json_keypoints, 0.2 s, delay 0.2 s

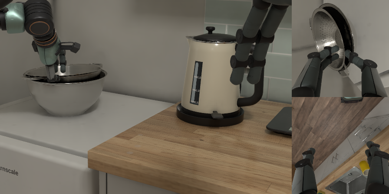R 657 -237 1162, 0 0 -100, 0 100 0, 126, tips 0 -75 146, 12 74 147, -12 74 147. L 483 609 1004, 22 65 -72, -26 -68 -69, 12, tips 0 19 145, 12 -11 146, -12 -10 146. Camera 401 -628 1271, 26 93 -27, 96 -26 2
{"right": {"points": [657.3, -236.7, 1281.9, 657.1, -309.9, 1162.0, 657.1, -163.8, 1161.9], "thumb": [0.0, -74.9, 145.6], "index": [11.5, 73.6, 146.7], "middle": [-11.5, 73.6, 146.7]}, "left": {"points": [456.2, 531.1, 1090.7, 478.6, 598.4, 992.5, 487.0, 620.3, 1014.8], "thumb": [0.0, 18.7, 145.1], "index": [11.5, -11.1, 145.8], "middle": [-11.5, -10.4, 146.1]}}

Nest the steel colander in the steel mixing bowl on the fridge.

{"right": {"points": [657.5, -236.6, 1281.8, 657.4, -309.6, 1161.9, 657.4, -163.5, 1161.8]}, "left": {"points": [454.2, 523.8, 1105.2, 469.6, 573.4, 988.9, 491.9, 630.9, 1047.5], "thumb": [0.0, 45.2, 143.9], "index": [11.5, -35.2, 146.1], "middle": [-11.5, -35.5, 146.1]}}
